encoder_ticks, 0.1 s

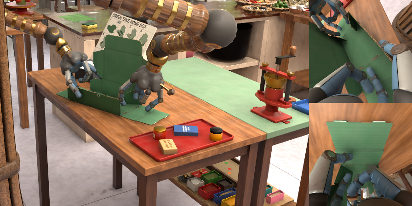R joints 40 73 -114 103 80 -53 -80, 578 -30 37, -6 37 -93, -80 54 27, 81, tips 0 -45 179, -26 0 113, -2 56 179, -58 -1 179. L joints 79 69 -121 107 105 -39 20, 549 217 50, 15 -72 -68, -98 -18 -2, 147, tips 0 87 183, -26 0 114, 2 -80 182, -42 1 177. Torso joints 415. Base. Camera -630 -1226 724, 69 63 -37, 69 -73 4
2504,2883,746,3222,2959,1449,1141,81,0,-45,179,-26,0,113,-2,56,179,-58,-1,179,2948,2831,668,3267,3247,1606,2276,147,0,87,183,-26,0,114,2,-80,182,-42,1,177,415,0,0,2048

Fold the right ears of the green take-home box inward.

2471,2876,752,3222,2936,1448,1186,92,0,-45,179,-26,0,114,-6,68,180,-62,1,179,2954,2813,671,3253,3262,1598,2247,132,0,84,183,-26,0,114,0,-73,183,-55,-6,180,414,0,0,2048
